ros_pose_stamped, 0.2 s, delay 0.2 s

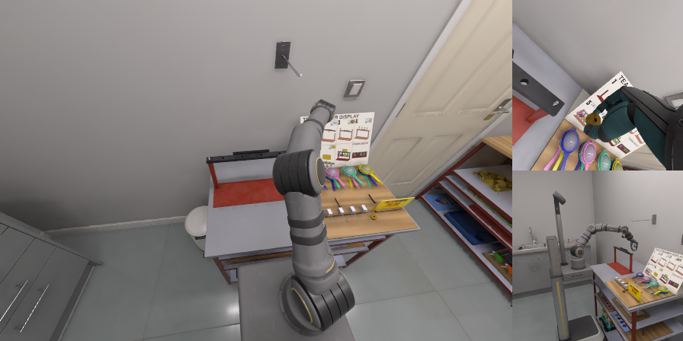R 587 -158 1084, -9 -9 -99, 98 -17 -7, 11, tips 13 23 104, 13 56 105, 5 38 53. Base. Head -8 47. Camera 19 148 1553, 67 -10 -73, -14 -99 0
pose: {position: {x: 0.5869, y: -0.1579, z: 1.0842}, orientation: {x: 0.762, y: 0.645, z: -0.063, w: 0.008}}
gripper: {position: 0.0110}
thumb: {thumb_x: 0.0129, thumb_y: 0.0231, thumb_z: 0.1041}
index: {index_x: 0.0129, index_y: 0.0558, index_z: 0.1054}
middle: {middle_x: 0.0054, middle_y: 0.0376, middle_z: 0.0530}
base: {forward: 0.0000, left: 0.0000, turn_left: 0.000}
head: {pan: -0.139, tilt: 0.821}

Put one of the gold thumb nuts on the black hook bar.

pose: {position: {x: 0.5952, y: -0.1407, z: 1.0844}, orientation: {x: 0.745, y: 0.665, z: -0.060, w: 0.006}}
gripper: {position: 0.0000}
thumb: {thumb_x: 0.0138, thumb_y: 0.0334, thumb_z: 0.1013}
index: {index_x: 0.0145, index_y: 0.0451, index_z: 0.1025}
middle: {middle_x: 0.0054, middle_y: 0.0377, middle_z: 0.0529}
